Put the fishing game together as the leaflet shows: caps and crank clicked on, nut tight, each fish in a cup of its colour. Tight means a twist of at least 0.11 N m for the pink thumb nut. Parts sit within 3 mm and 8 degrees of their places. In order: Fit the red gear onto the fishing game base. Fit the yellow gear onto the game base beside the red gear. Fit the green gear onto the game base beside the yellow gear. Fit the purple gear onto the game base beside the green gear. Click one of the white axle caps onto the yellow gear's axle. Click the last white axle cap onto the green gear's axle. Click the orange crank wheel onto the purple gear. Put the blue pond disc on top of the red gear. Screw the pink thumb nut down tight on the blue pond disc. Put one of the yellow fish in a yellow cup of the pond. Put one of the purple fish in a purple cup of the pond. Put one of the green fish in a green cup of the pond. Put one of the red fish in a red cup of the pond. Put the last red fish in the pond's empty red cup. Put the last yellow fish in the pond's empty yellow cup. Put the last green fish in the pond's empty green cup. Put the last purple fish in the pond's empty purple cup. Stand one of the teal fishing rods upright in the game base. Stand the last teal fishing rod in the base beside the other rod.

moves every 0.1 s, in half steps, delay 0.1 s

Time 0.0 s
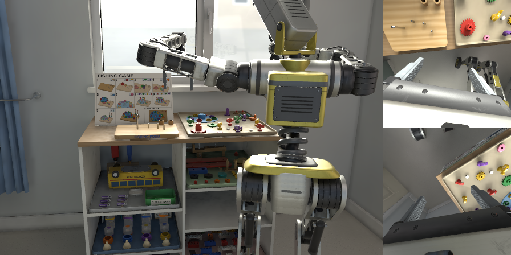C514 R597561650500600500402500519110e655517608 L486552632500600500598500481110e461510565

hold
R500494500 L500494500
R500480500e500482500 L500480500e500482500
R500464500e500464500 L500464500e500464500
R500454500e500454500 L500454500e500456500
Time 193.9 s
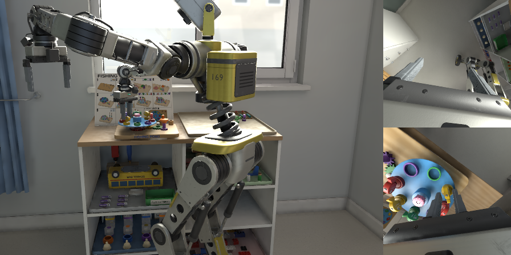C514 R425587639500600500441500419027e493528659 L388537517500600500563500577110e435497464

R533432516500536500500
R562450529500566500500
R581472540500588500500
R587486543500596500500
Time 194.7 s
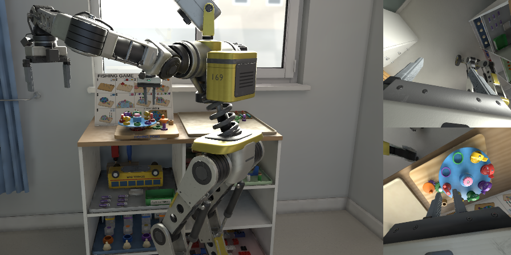C514 R453573653499600500401499516027e518524678 L388537517500600500563500577110e435497464

R587506543498596499500
R587506543498596499500
R588508541498596499500
R588508541500596500500
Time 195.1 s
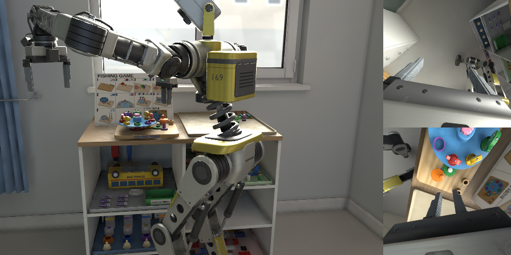C514 R472574662499600500438499578027e539525683 L388537517500600500563500577110e435497464

R585510542501596498500
R585510542499596497500
R585512542498596499500
R588512541500596500500
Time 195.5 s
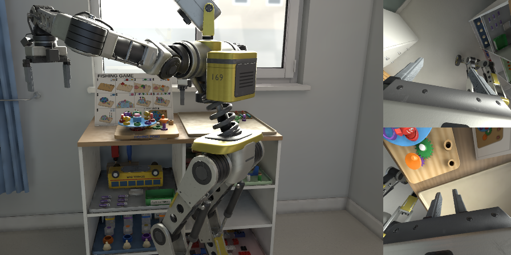C514 R492576671500600500506500600027e560524682 L388537517500600500563500577110e435497464

R588512541500596500500
R587512543500596500500
R585510542500594500500
R586510540500594500500
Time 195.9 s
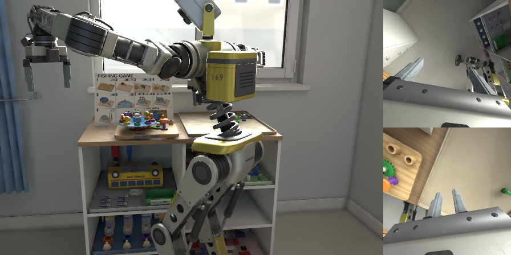C514 R511579681500600500572500570027e580520676 L388537517500600500563500577110e435497464

R588512541500596500500
R587512543500596500500
R585512542498596499500
R586512540498596499500e541480462
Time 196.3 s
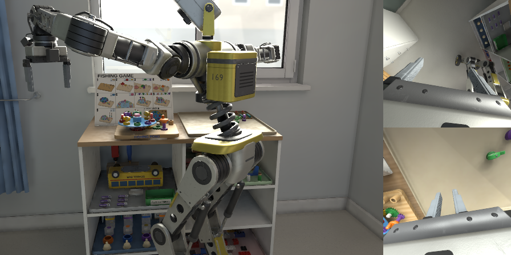C514 R530581690499600500600501504027e595513667 L388537517500600500563500577110e435497464

R588514541501594498500e535486463
R587516543501594498500e531484465
R585522542500594500500e522486473
R585526542500594500500e516488479
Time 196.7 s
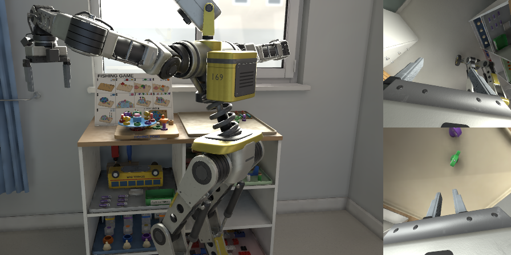C514 R549585699500600500577500436027e603508658 L388537517500600500563500577110e435497464

R575532535501582498500e511496486
R557540526501562498500e501498498
R534538517500540500500e497502505
R517530506
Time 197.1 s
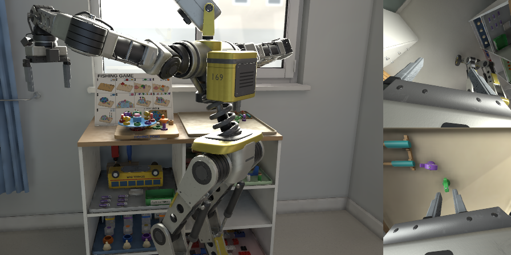C514 R563592706500600500532500405027e605507656 L388537517500600500563500577110e435497464

R503518502
R500508500501500498500
R498502499
hold
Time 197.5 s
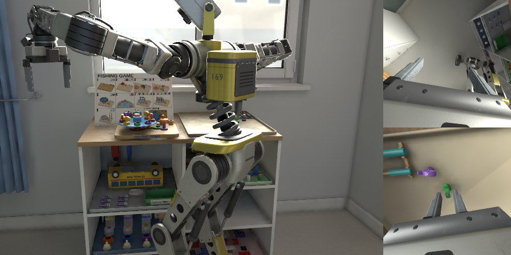C514 R564596707500600500527500404027e604508657 L388537517500600500563500577110e435497464

hold
R500506500
R500516500
R500526500500502500500
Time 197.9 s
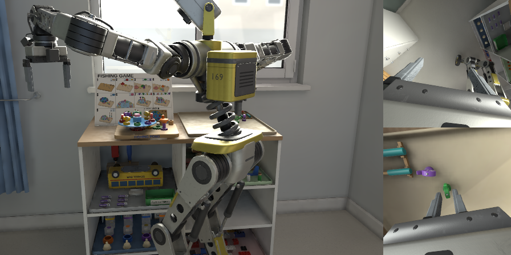C514 R564597707501600500528500404027e604508657 L388537517500600500563500577110e435497464

R498530499
R498524499
R500514500
R500506500
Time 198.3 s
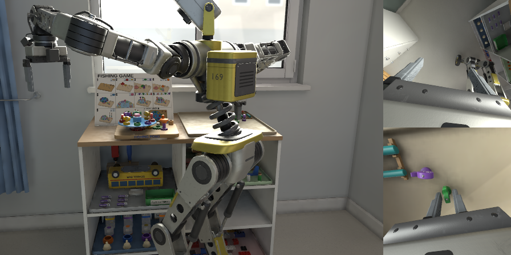C514 R564602706500600500527500404027e603509659 L388537517500600500563500577110e435497464

R500502500
hold
R500500500500500500473
hold
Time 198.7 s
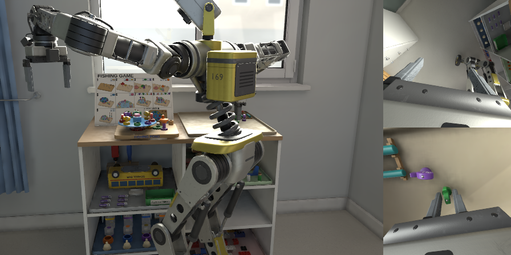C514 R564603706500600500527500404024e602509659 L388537517500600500563500577110e435497464

hold
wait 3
R498486499
R493472496500496500500
R470458484500480500500
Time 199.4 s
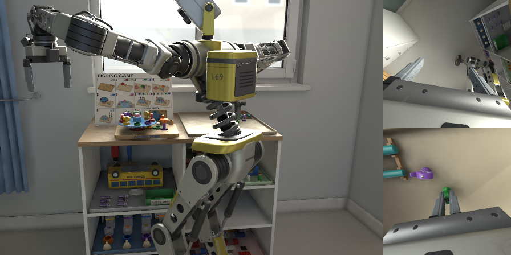C514 R564602706501600500527500404011e603509659 L388537517500600500563500577110e435497464

R444452469499462502500
R421456457500446500500
R404462446500434500500
R394470440500428500500
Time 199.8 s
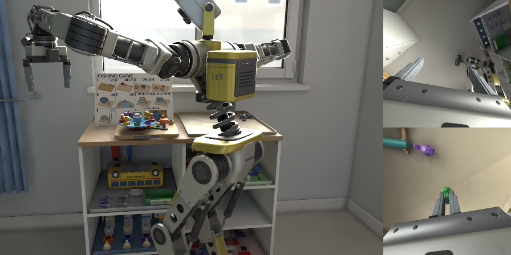C514 R553592700500600500551500414011e603508658 L388537517500600500563500577110e435497464

R387474439500424500500
R384478436497422501500
R384478436497420501500
R384478436500420500500
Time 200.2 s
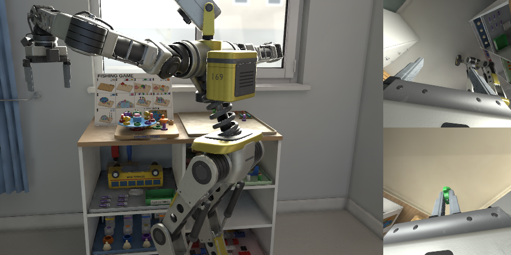C514 R528586686500600500590500456011e595513666 L388537517500600500563500577110e435497464

R382478435500422500500
R382478435499422502500e391530552
R384478436499422502500e381526543
R384478436500422500500e370520534
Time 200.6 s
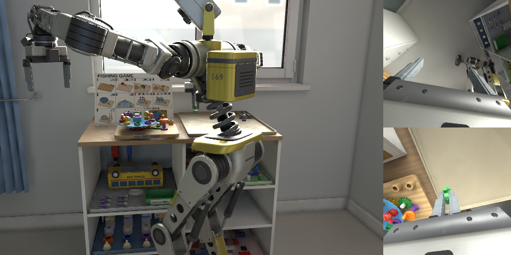C514 R503581672500600500599500516011e574521679 L388537517500600500563500577110e435497464

R385480435500422500500
R386480437501422503500
R390484438499424502500
R394486440500428500500
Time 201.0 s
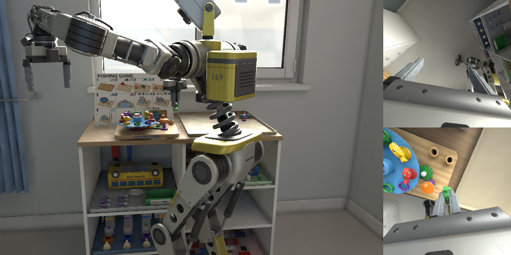C514 R477576658500600500573500569011e545525683 L388537517500600500563500577110e435497464

R395488441499430502500
R399494443501430503500
R404500446501434503500
R411510451499440502500
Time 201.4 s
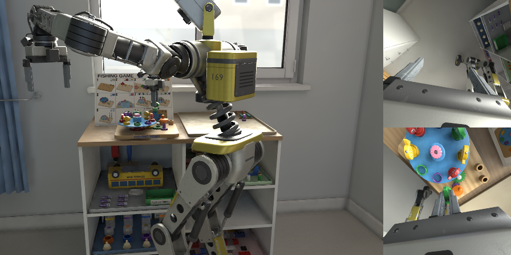C514 R455574645500600500526500597011e519525678 L388537517500600500563500577110e435497464

R421522457499446502500
R447542471501464503500
R475554487501484503500
R494546498
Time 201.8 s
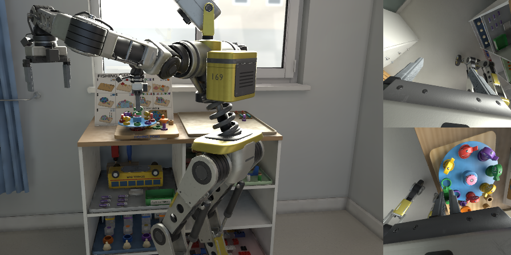C514 R438579636500600500487500599011e503526668 L388537517500600500563500577110e435497464

R499530502500500500500
R499514502500500500500
hold
R502500501
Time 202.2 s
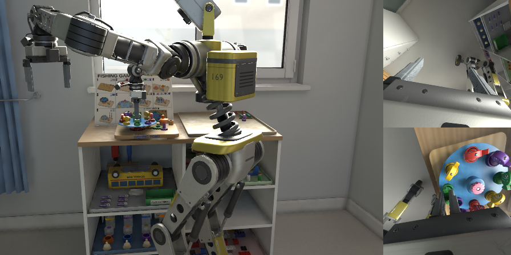C514 R437586635500600500485500599011e502530667 L388537517500600500563500577110e435497464

hold
hold
R502502501
hold
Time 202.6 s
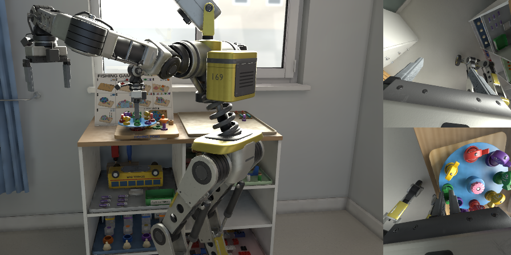C514 R437586635500600500485500599011e502530667 L388537517500600500563500577110e435497464

R502504501
R500508500
R500512500
R500514500
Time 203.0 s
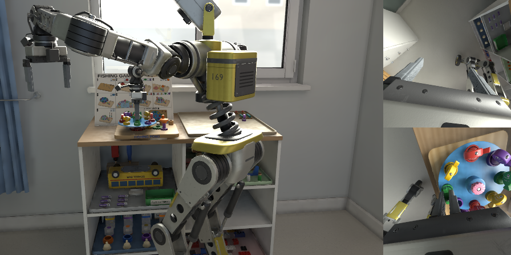C514 R438587636500600500485500599011e503530667 L388537517500600500563500577110e435497464

R500512500
R500508500
R500504500
hold
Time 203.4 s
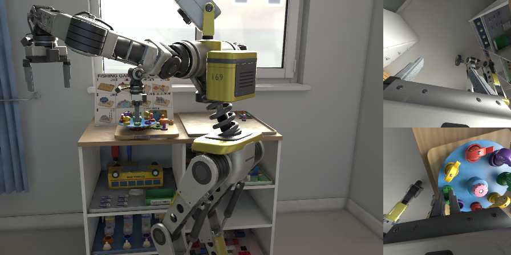C514 R438590636500600500485500599011e503531667 L388537517500600500563500577110e435497464

hold
R500502500500500500516
hold
hold
hold
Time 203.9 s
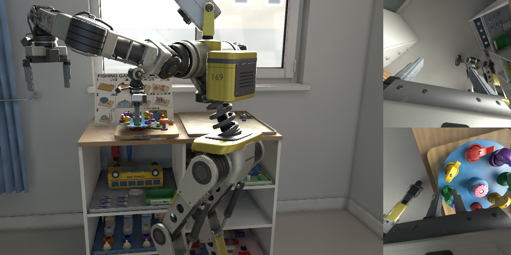C514 R438590636500600500485500599027e503532667 L388537517500600500563500577110e435497464

R500492500
R500480500
R501460503
R507438504500502500500
R525434516500508500500
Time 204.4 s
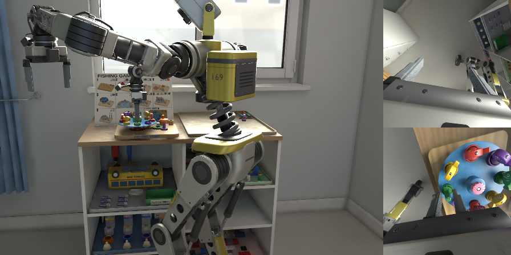C514 R438585636499600500485500599027e503530667 L388537517500600500563500577110e435497464

R557448533500520500500
R581466548498528499500
R591482555498532499500
R594492557500534500500
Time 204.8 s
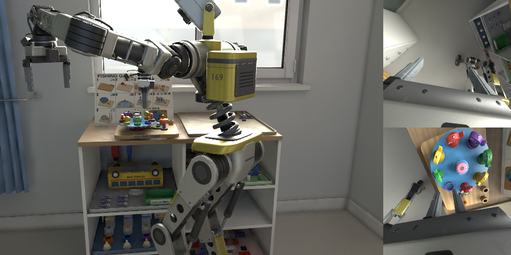C514 R449574642499600500499500600027e513525675 L388537517500600500563500577110e435497464

R599498557501536498500
R602502560499538497500
R604508561498538499500
R604510563498538499500
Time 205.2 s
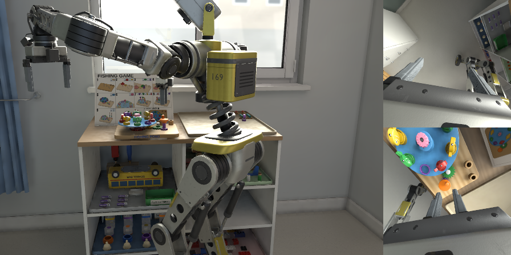C514 R470573655499600500526500597027e537524683 L388537517500600500563500577110e435497464

R604510563499538497500
R605510562501538498500
R607512563501538498500
R608514565500538500500
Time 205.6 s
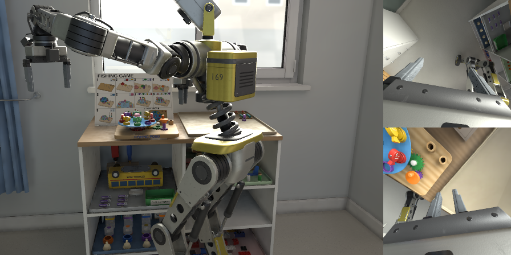C514 R493575669499600500552500585027e564522682 L388537517500600500563500577110e435497464

R609514567498538499500
R610514565498538499500
R610514565501540498500
R610516565501540498500
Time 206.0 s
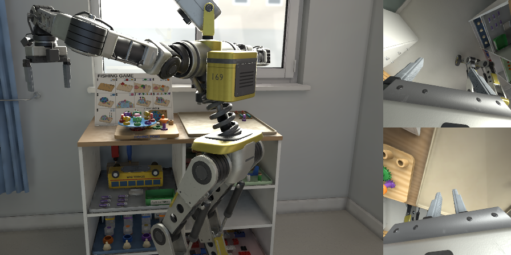C514 R517578684499600499575501566027e588516672 L388537517500600500563500577110e435497464

R609516567501540498500e556478453
R609514567500540500500e544486457
R608514565500538500500
R607516563501538498500
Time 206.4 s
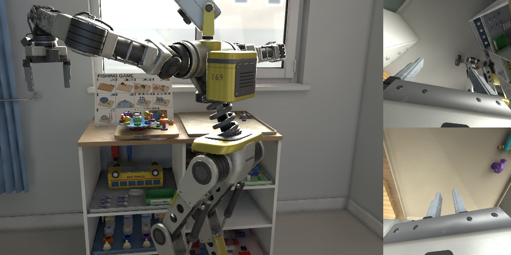C514 R541581698500600499592501540027e601511661 L388537517500600500563500577110e435497464

R602520560501536498500
R594524557501534498500
R587528553501530498500
R570534542500524500500
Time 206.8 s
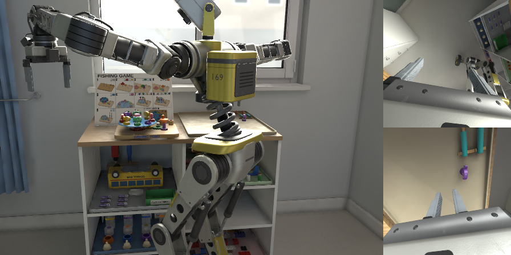C514 R564586712500600500599500513027e604508657 L388537517500600500563500577110e435497464

R547540530502518501500
R527538517503512499500
R512528507
R502516501
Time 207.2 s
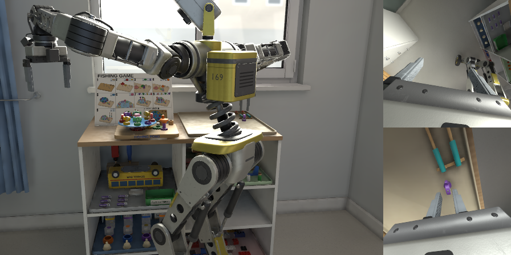C514 R575594719500600500600500499027e603509659 L388537517500600500563500577110e435497464

hold
hold
hold
R500508500
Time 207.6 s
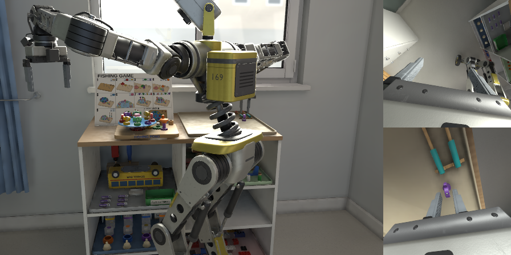C514 R575596719500600500600500499027e602510659 L388537517500600500563500577110e435497464

R500516500
R500524500
R498530499
R498526499
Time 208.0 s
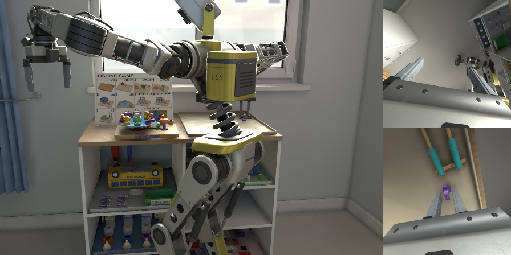C514 R575600719500600500600500499027e601510660 L388537517500600500563500577110e435497464

R500516500
hold
hold
R499500502500500500473
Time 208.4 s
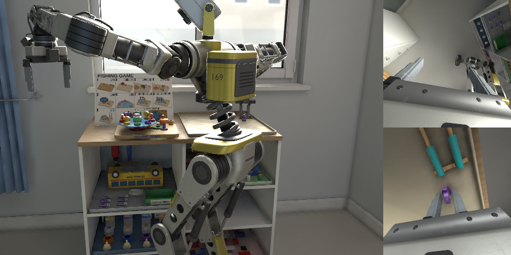C514 R575603719500600500600500499027e600511662 L388537517500600500563500577110e435497464

hold
hold
hold
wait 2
R498486499
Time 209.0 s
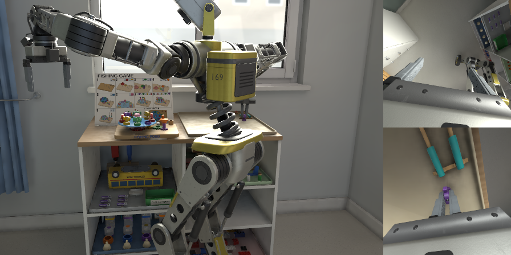C514 R575603719500600500600500499011e600511662 L388537517500600500563500577110e435497464

R493472496500496500500e512500489
R473460483500484500500
R448454467500470500500
R423458454498458499500
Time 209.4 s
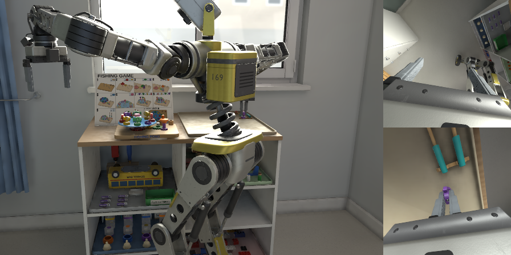C514 R573597717500600501600500504011e602511659 L388537517500600500563500577110e435497464

R408466444497448501500
R397474438497442501500
R392478435500438500500
R390480435500436500500
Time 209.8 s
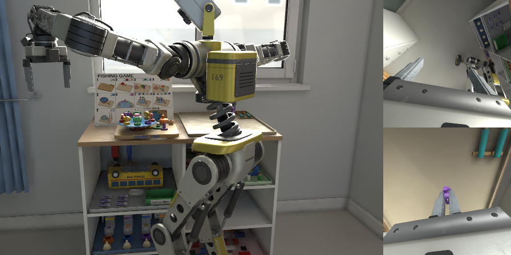C514 R553589705500600500591500541011e602509659 L388537517500600500563500577110e435497464

R388482434499436502500
R386482433499436502500
R386482433499436502500
R386482433500436500500
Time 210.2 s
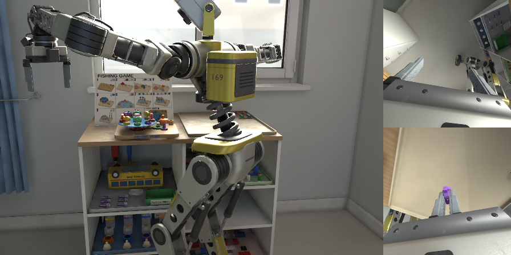C514 R529585691500600500561500579011e595513667 L388537517500600500563500577110e435497464

R386482433500436500500e411528555
R388482434500438500500
R388482434500438500500
R387484431497436501500
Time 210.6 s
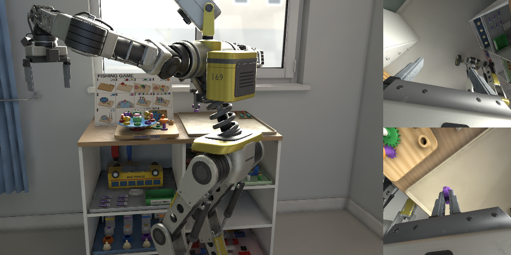C514 R504581676500600501517499599011e576520678 L388537517500600500563500577110e435497464

R388482434499436502500
R391484433499438502500e372508512
R394488436500440500500e374502501
R397492438500442500500 Le503494499
